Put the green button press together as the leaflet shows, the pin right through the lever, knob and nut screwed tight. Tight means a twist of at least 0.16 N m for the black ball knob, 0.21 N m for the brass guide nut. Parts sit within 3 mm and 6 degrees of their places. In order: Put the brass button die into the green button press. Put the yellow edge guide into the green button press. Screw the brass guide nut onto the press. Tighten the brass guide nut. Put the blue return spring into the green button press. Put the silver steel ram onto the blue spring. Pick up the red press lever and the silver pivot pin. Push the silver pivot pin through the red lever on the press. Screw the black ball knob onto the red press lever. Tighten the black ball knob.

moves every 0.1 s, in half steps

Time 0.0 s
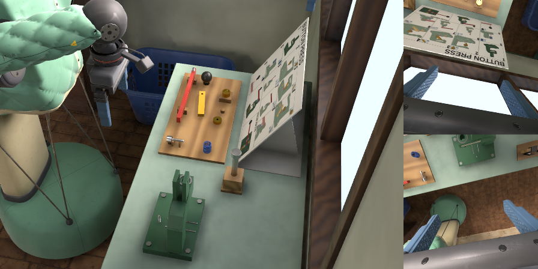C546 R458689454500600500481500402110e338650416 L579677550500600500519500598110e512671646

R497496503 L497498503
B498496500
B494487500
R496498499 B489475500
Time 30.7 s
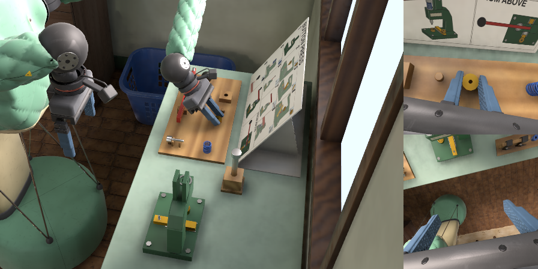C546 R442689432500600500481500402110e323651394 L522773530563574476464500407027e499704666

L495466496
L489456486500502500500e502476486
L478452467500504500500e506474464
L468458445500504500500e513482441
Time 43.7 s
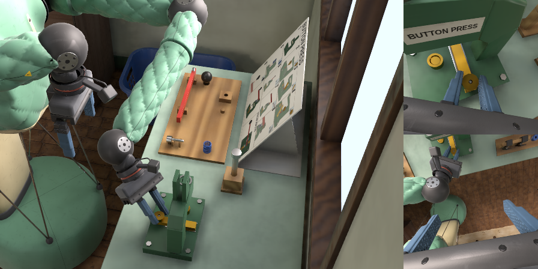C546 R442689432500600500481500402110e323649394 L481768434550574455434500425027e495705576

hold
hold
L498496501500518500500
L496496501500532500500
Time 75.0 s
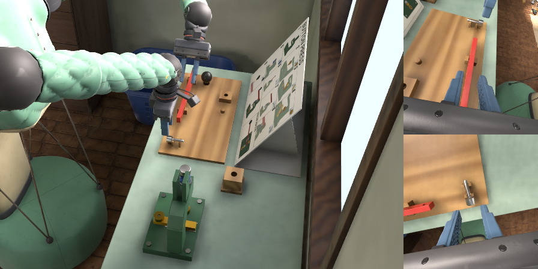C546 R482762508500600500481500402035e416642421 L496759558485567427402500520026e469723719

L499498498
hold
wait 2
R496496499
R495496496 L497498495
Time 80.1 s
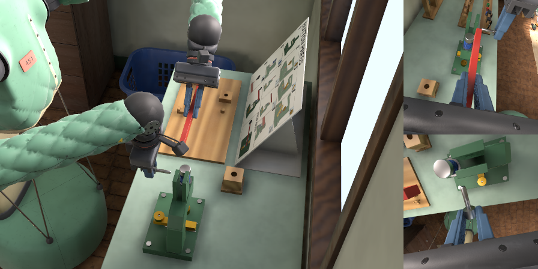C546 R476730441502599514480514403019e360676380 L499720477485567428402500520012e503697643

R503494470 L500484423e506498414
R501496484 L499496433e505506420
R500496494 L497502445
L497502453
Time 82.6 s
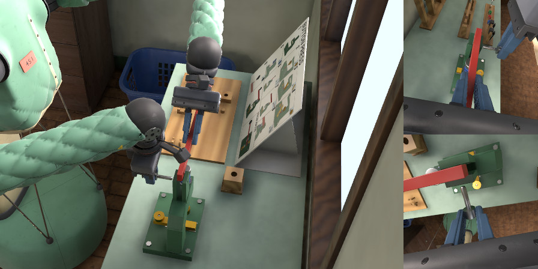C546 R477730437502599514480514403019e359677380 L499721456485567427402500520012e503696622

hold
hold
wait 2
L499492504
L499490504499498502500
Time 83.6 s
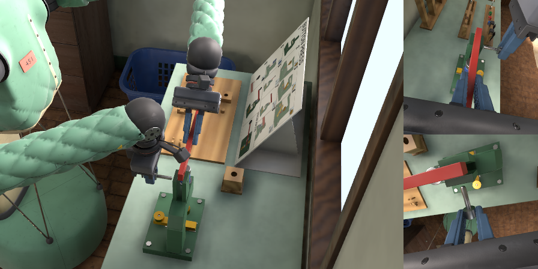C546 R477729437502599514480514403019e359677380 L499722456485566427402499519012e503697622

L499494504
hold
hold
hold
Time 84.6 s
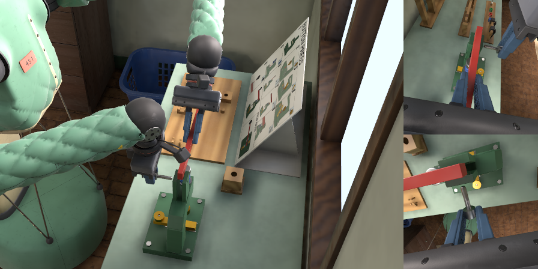C546 R477729437502599514480514403019e359677380 L499721456486570430402500520012e503695621

L497500503502500499500
L499506504
L499506504
L497506503
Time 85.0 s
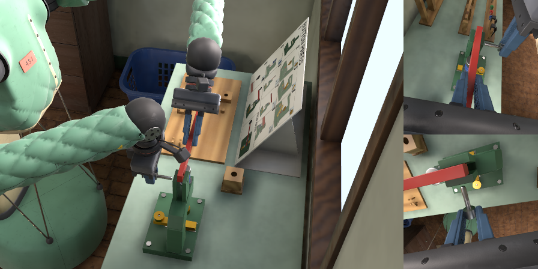C546 R477729437502599514480514403019e359677380 L499723456486570430402500520012e503695621

L497504503
L499506504
L499506504
L499506504
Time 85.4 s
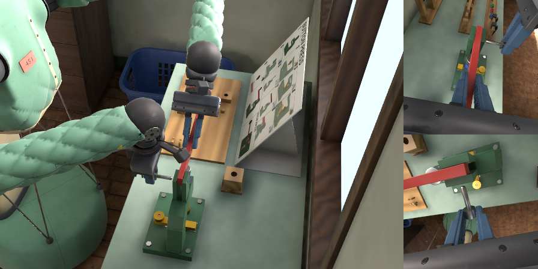C546 R477729437502599514480514403019e359677380 L499725456486570430402500520012e503696621

L497506503
L497506503
L498504501
L499500502
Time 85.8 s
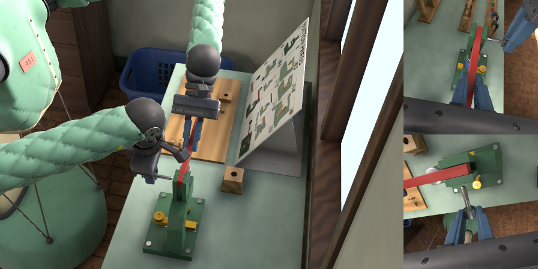C546 R477729437502599514480514403019e359677380 L499728456486570430402500520012e503697621

L499496504
hold
hold
hold
R499496502
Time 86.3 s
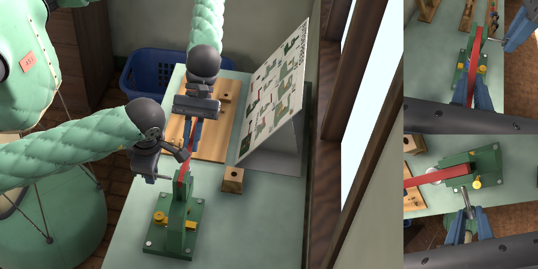C546 R477729437502599514480514403019e359677380 L499728456486570430402500520012e503697621

R504496501 L497496503
R506496500
R508496500
R508496500
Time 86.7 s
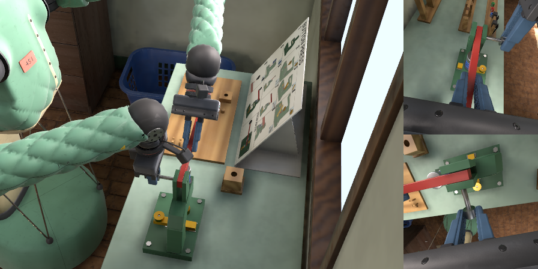C546 R479729436502599514480514403019e360676380 L499728456486570430402500520012e503698621

R508496500
R508496500
R508496502
R508496502
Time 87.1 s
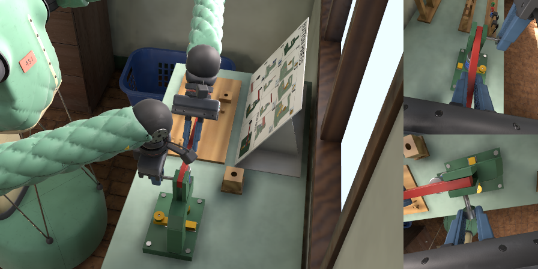C546 R481729436502599514480514403019e362675381 L499728456486570430402500520012e503698621

R510496501
R510496501
R508496500
R508496500
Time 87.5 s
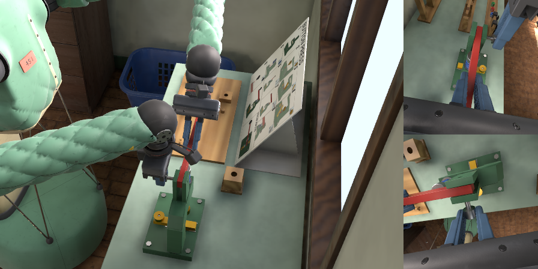C546 R483729435502599514480514403019e364674381 L499728456486570430402500520012e503697621

R508496500
R508496500
R508496500
R508496500
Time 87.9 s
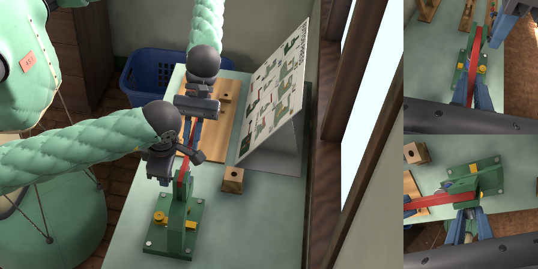C546 R485729435502599514480514403019e366673382 L499728456486570430402500520012e503697621

R508496500
R508496500
R508496502
R505496504
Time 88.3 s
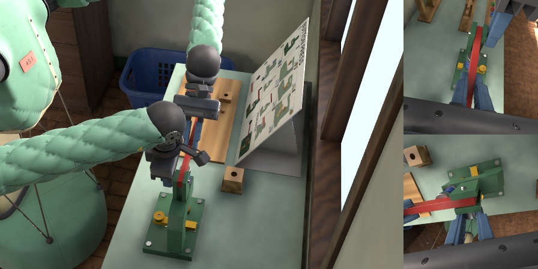C546 R487729435502599514480514403019e367672383 L499728456486570430402500520012e503697621

hold
hold
R499496502500500500500
hold
hold
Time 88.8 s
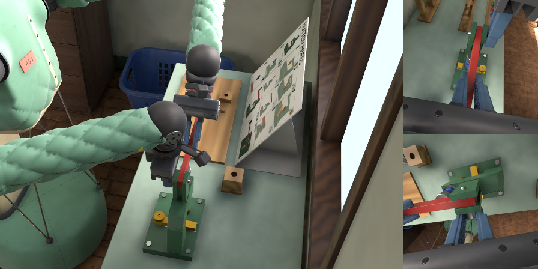C546 R487729435501599514480514403019e368672383 L499728456486570430402500520012e503697621

hold
R498496501
hold
hold
R499496504
R499496504500500500512 L499496502500500500511
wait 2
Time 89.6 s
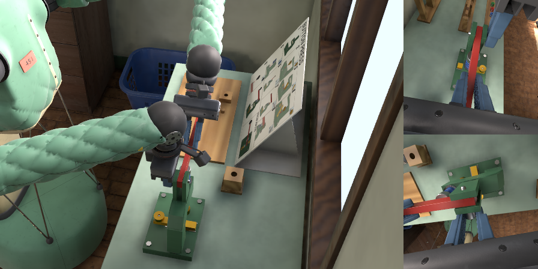C546 R487729435501599514480514403024e368672383 L499728456486570430402500520022e504698621

L497498503
L497498503
R493498502 L499490504
R489496503499500498500 L498478508
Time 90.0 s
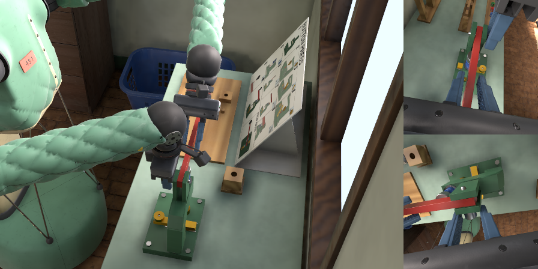C546 R487729435502599514480514403031e367672383 L499727456486570430402500520023e503697621

R477486502499498496500 L497466516500498500500
R466474496498498493500 L498456527500496500500
R458454486498500487500 L497450547502488499500
R456436479495500480500 L494452571502480499529
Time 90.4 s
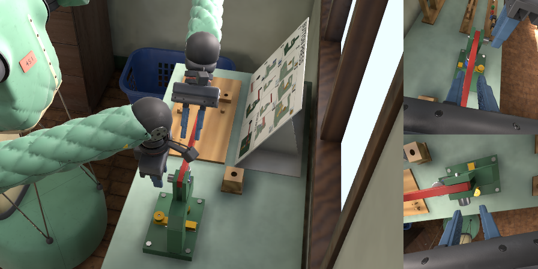C546 R481725433507599513482514403031e359675380 L499720461489571430401500516023e502692626

R458416473495500474500 L489460595503470497500
R463404468494500469500e440544485 L488470611505464497500
R474406469494500469500e451542488 L488478619505462497500
R480416475494500471500e463534491 L491488622503460497500e463440600
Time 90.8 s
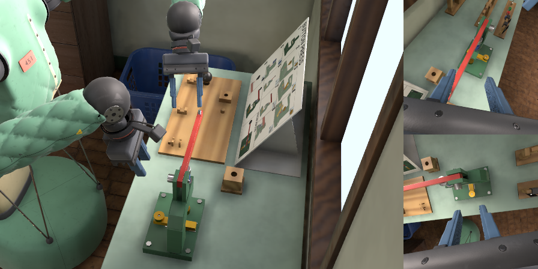C546 R474707426528596509485514402031e345685377 L497713483507572431400502492052e497677647

R488438484494500477500 L497500624502460499500e463456598
R492458491496502486500 L500510623501460498500e464472594
R497480497 L506524623499460496500e467490590
R498492501 L509532619497460495500e471504585
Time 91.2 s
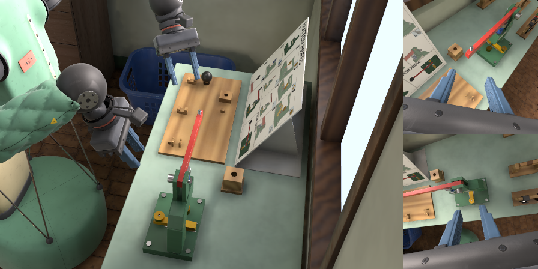C546 R472698424539592506486513402031e340688376 L497716509529571436407504463052e488669670

L509536617495460494500e474516582
L509540619495460494500e473524580
L509544619495460494500e473532580
L512546616495462494500e476546574
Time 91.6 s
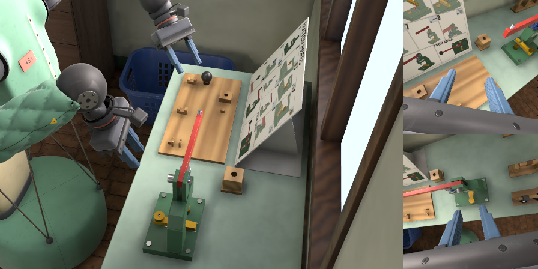C546 R472698424539592507485513402031e340688376 L499723531547568443420505440052e481673689

L517554611493464494500e477554570
L522564604493466494500e481562565
L523572598492468493500e482572561
L523576594490470493500e479574556
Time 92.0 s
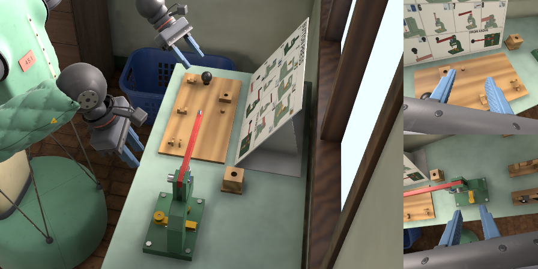C546 R472698424539592507485513402031e340688376 L503738556564562455440504420052e475686705

L523578592490470491500e479576552
L524576588492472491500e478578548
L519572576492476493500e478570539
L514560560493480494500
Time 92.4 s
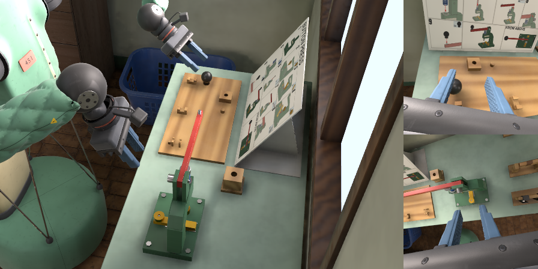C546 R472698424539592507485513402031e340689376 L508752572575556464456501410052e470701717

L508544538497488497500
L505526520499494498500
L502512509
hold
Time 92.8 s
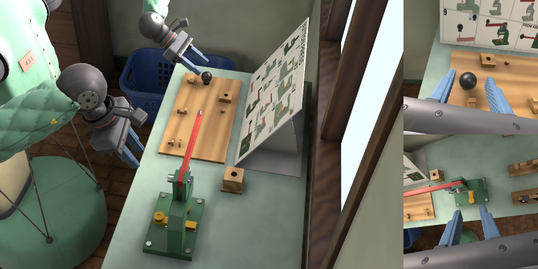C546 R472698424539592507485513402031e340689376 L510761579579553469463500407052e468708720

hold
hold
L504504499
L514512496
L521522492e517506484
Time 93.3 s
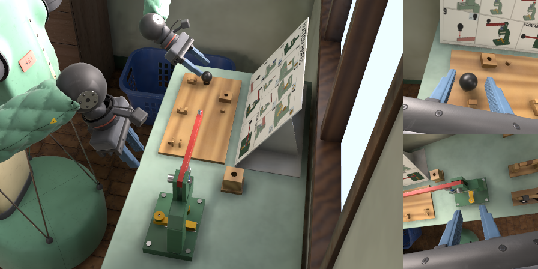C546 R472698424539592506485513402031e340689376 L511762578579553469463500407052e469708719

L526530491500498500500
L521534494
L511534499
L504522501
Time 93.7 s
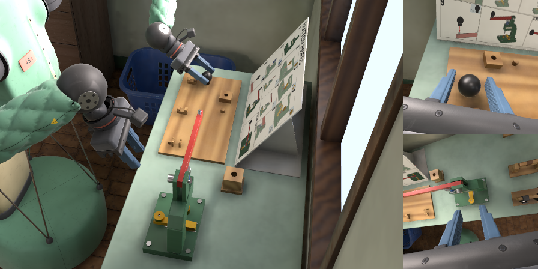C546 R472698424538592507485513402031e340689376 L515769577579553470464500407052e472712716

L499514502
hold
hold
hold
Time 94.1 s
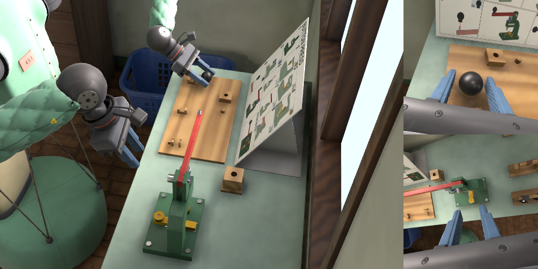C546 R472698424539592506485513402031e340689376 L516772576579553470464500407052e472713716

L498498501498500499460
L498498501498500499460
L498498501499500502460
L499496502500500500460
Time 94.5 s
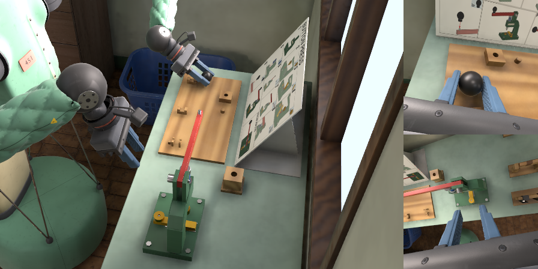C546 R472698424539592506485513402031e340689376 L516772576579553469464499407037e472713716

L499496502500500500490
L498498501500500500490e506492495
L498498501500500500490e506492495
Le504502495
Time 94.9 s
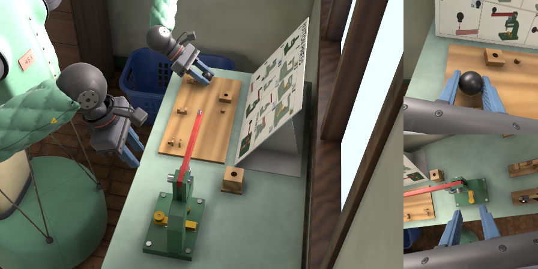C546 R472698424539592506485513402031e340688376 L516772576579553469464500407036e472712715

hold
hold
hold
hold
hold
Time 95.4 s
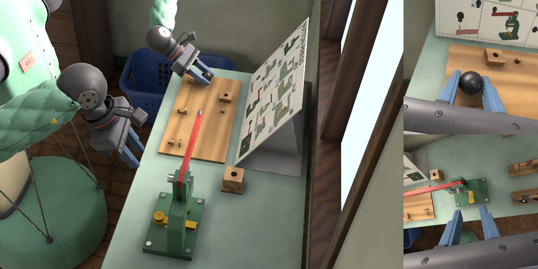C546 R472698424538592506485513402031e340689376 L516772576579553469464500407036e472713716

L499490502
L499480502
L498462499e502482494
L496446491e507468490
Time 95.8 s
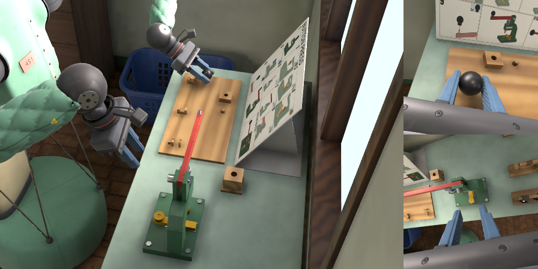C546 R472698424538592506485513402031e340689376 L516768576579553469464500407036e472711716

L496432472e521460471
L496426451500498500500e537456450
L495424426e554454422
L491428408498496499500e563448398
